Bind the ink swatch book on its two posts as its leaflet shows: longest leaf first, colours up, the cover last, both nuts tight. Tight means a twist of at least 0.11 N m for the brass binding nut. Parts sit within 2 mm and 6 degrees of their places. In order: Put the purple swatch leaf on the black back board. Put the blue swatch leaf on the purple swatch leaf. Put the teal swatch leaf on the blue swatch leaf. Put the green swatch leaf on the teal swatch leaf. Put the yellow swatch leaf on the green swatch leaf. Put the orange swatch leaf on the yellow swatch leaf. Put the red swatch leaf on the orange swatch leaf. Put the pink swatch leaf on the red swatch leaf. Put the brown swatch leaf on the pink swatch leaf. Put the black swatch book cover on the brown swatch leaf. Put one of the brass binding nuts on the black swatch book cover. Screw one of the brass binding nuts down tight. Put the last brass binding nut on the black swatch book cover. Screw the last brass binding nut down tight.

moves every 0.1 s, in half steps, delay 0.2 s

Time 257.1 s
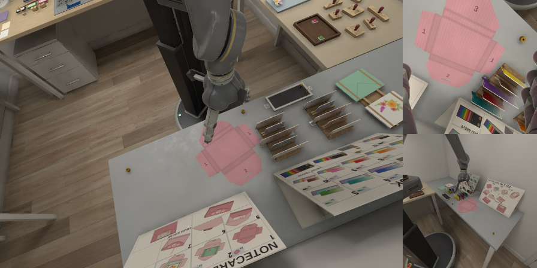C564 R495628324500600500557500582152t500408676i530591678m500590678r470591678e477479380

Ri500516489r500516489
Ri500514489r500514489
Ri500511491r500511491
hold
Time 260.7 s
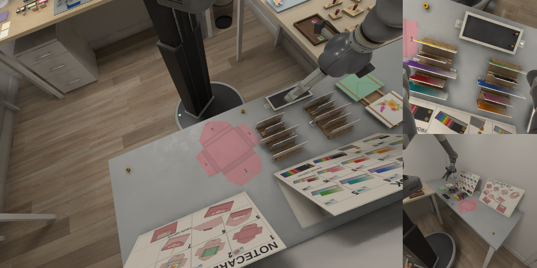C564 R563625346484596523582500557152t500407676i530625657m500590678r470625657e528492388

R490510493494502497500
R480524483487506493500
R471536473480510491500
R465544467475512488500
R464548466473512484500
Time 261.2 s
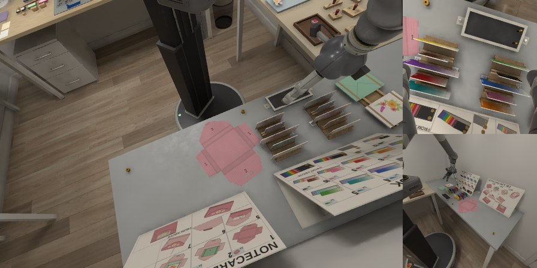C564 R561627344487597519583500556152t500407676i530625657m500590678r470625657e527491388

R462548464473512484500
R461548463472512485500
R462548464472512485500
R464548466472512485500
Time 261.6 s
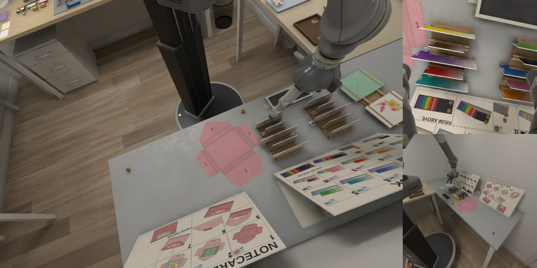C564 R554638336498600501588502547152t500407676i530625657m500590678r470625657e524490386

R465546467473512487500
R473536476479508490500
R482524484485504493500
R490512493
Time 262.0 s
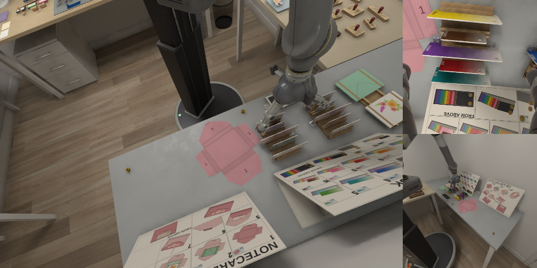C564 R545650327507598480593501537152t500407676i530625657m500590678r470625657e522494380

hold
R500500500499500499500
hold
hold
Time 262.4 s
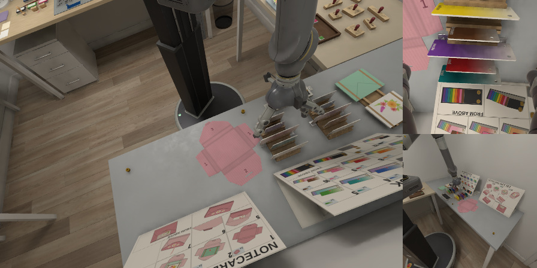C564 R544652326509596475593500536152t500407676i530625657m500590678r470625657e521495379

R503516500492500497500
R504532499482500493500
R504544499473500490500
R504550496469500488500e524554473
